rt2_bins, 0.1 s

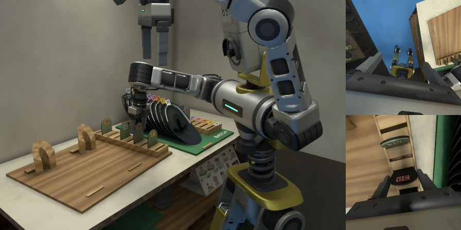R 284 -529 111, 6 -8 -99, -81 -59 0, 70. L 395 84 532, 0 0 -100, 0 -100 0, 110. Base. Camera 618 788 628, -34 -89 -31, -93 36 1

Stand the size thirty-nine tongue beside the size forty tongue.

0 125 127 144 127 128 128 115 128 128 128 128 128 128 0 128 128 128
